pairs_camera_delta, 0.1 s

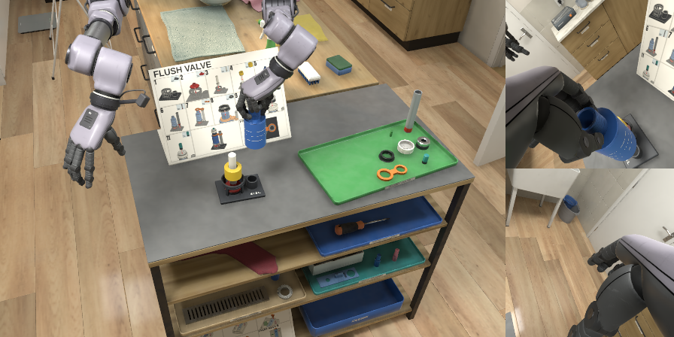R -337 -6 1115, 0 73 69, -52 59 -62, 96, tips 15 -12 123, 26 105 124, 5 106 125, -16 106 122, -40 102 103. L 8 -151 1323, 0 73 68, 97 -15 17, 23, tips 15 -30 123, 22 -69 125, 5 -67 124, -12 -43 56, -28 -40 50. Base. Camera 1916, 0 -73 -68

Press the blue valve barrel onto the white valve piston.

R: index index_x=+0 index_y=+0 index_z=+0 ring ring_x=+0 ring_y=+0 ring_z=+0 | L: position x=-48 y=+16 z=-14 rotation rx=+0.1 ry=+2.1 rz=+1.9 grip=-15 thumb thumb_x=+4 thumb_y=-30 thumb_z=-13 index index_x=-1 index_y=+18 index_z=-6 middle middle_x=+0 middle_y=+13 middle_z=-6 ring ring_x=+0 ring_y=+0 ring_z=+0 little little_x=+0 little_y=+0 little_z=+0 | base forward=+0 left=+0 turn_left=+0.0
